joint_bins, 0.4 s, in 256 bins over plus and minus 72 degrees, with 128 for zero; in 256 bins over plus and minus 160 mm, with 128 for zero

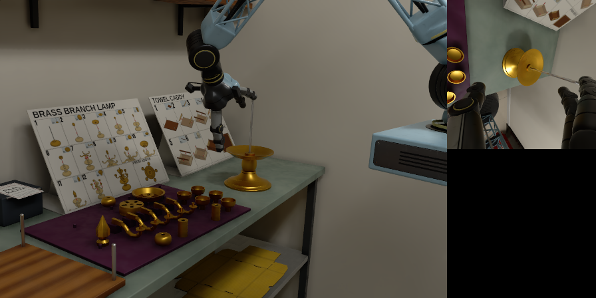R joints -51 38 -28 107 -28 52 123, 661 146 232, 16 -62 -77, 20 -75 64, 152, tips 0 -87 178, 30 114 166, 0 88 179, -30 114 165. Torso joints 558. Camera -275 1194 476, 66 -72 -23, -73 -68 5

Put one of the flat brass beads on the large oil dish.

128 127 129 129 127 125 127 255 128 130 128 128 135 122 128 124 128 128 134 123 128
